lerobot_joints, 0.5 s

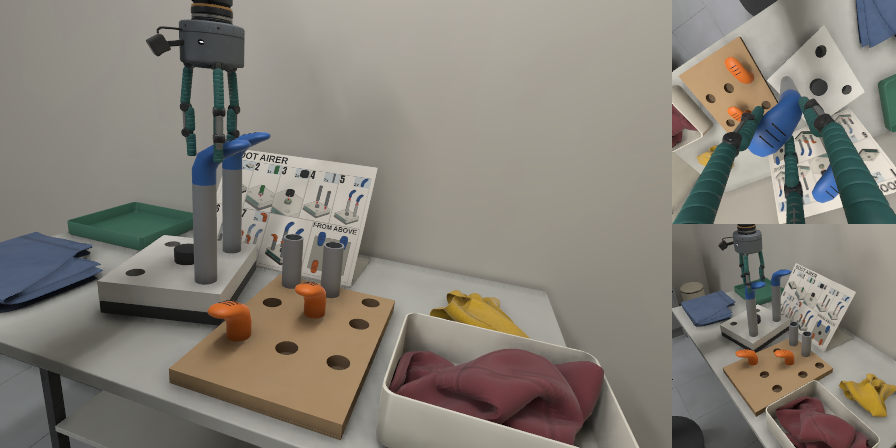R joints 45 -38 27 92 -19 71 -43, 554 -162 320, 1 1 -100, -27 96 0, 61. Torso joints 900. Base. Camera -56 -584 430, 91 28 -30, 32 -94 8
{"j1.pos": 45.5, "j2.pos": -37.7, "j3.pos": 27.2, "j4.pos": 91.6, "j5.pos": -19.0, "j6.pos": 71.0, "j7.pos": -43.3, "grip.pos": 48, "t1.pos": 900.4, "forward.pos": 0.0, "left.pos": 0.0, "turn_left.pos": 0.0}

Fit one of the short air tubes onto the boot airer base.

{"j1.pos": 45.4, "j2.pos": -37.5, "j3.pos": 27.5, "j4.pos": 91.3, "j5.pos": -18.9, "j6.pos": 71.5, "j7.pos": -43.7, "grip.pos": 60, "t1.pos": 900.4, "forward.pos": 0.0, "left.pos": 0.0, "turn_left.pos": 0.0}
